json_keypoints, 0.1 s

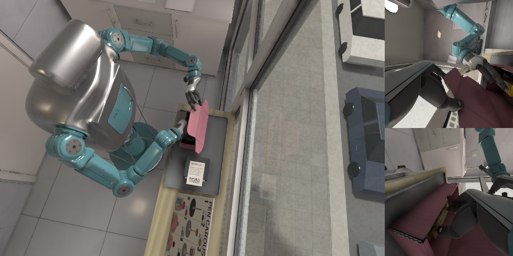R 473 6 63, 64 6 -76, -9 100 0, 30, tips 15 16 124, 15 79 125, 6 43 74. L 485 99 194, 56 -68 -47, 36 71 -61, 41, tips 20 -9 125, 15 -85 126, 6 -44 71. Base. Camera 513 -334 1082, -4 33 -94, 98 18 3
{"right": {"points": [395.8, -1.6, 154.3, 475.3, -19.2, 62.6, 470.6, 30.8, 62.6], "thumb": [15.2, 15.9, 123.7], "index": [15.3, 78.7, 125.2], "middle": [6.2, 43.5, 74.4]}, "left": {"points": [417.6, 180.9, 250.5, 495.4, 120.6, 175.5, 473.6, 77.3, 212.3], "thumb": [19.8, -8.6, 124.8], "index": [14.7, -85.0, 125.6], "middle": [6.2, -43.8, 70.7]}, "base": [0.0, 0.0, 0.000]}

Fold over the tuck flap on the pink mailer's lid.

{"right": {"points": [396.2, -1.9, 151.8, 475.1, -20.0, 59.6, 470.3, 30.5, 59.6], "thumb": [17.2, 14.9, 124.7], "index": [15.4, 78.6, 125.3], "middle": [6.5, 43.5, 73.6]}, "left": {"points": [412.4, 178.8, 242.2, 496.7, 119.5, 174.1, 473.0, 77.0, 207.3], "thumb": [15.6, -9.3, 124.7], "index": [15.7, -82.8, 125.5], "middle": [6.1, -43.7, 71.2]}, "base": [0.0, -0.2, 0.000]}
